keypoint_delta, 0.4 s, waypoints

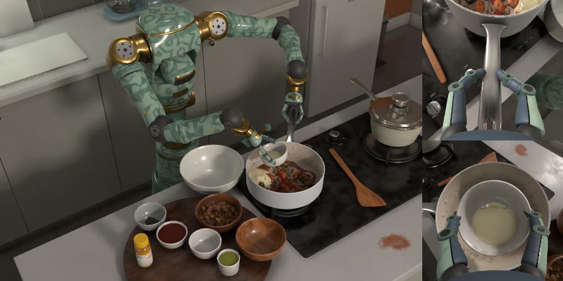R 134 1063 1248, 72 68 -12, -17 0 -99, 79, tips 0 -45 97, 0 45 97. L 211 1104 1451, -13 82 -56, -98 0 22, 12, tips 0 10 95, 0 -13 96. Camera 1236, -3 63 78, 100 5 0

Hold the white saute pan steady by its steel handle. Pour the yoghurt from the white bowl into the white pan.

R469489488485514487490514517t500535501i500450494 L500501500511501498488501503t500505500i500502499
